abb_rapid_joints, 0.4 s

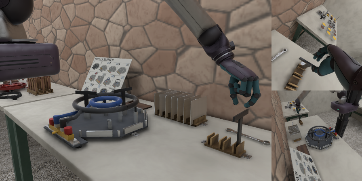R joints 35 66 11 67 116 -47 -75, 584 -390 999, 0 0 -100, -1 -100 0, 21, tips 15 29 124, 24 65 125, 6 65 125, -10 41 66, -22 39 60. Torso joints 882. Base. Camera -110 -638 1189, 67 71 -22, 72 -69 -2
MoveAbsJ [34.6,66.1,11.2,66.5,115.5,-46.9,-74.7], vmax, fine, tool0;
g_MoveTo 21.1;
Set_thumb [15.3,28.7,124.4];
Set_index [23.5,64.9,125.3];
Set_middle [6.2,64.7,125.4];
Set_ring [-10.2,40.7,65.6];
Set_little [-21.6,38.7,59.6];
Set_torso [881.9];
Set_base [0.0,0.0,0.0];

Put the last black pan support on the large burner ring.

MoveAbsJ [34.4,67.2,10.9,66.1,115.1,-46.5,-73.9], vmax, fine, tool0;
g_MoveTo 21.2;
Set_thumb [15.2,28.8,124.4];
Set_index [23.5,65.0,125.3];
Set_middle [5.5,65.0,125.3];
Set_ring [-10.3,40.6,65.3];
Set_little [-21.3,38.7,59.6];
Set_base [-0.1,0.2,0.0];
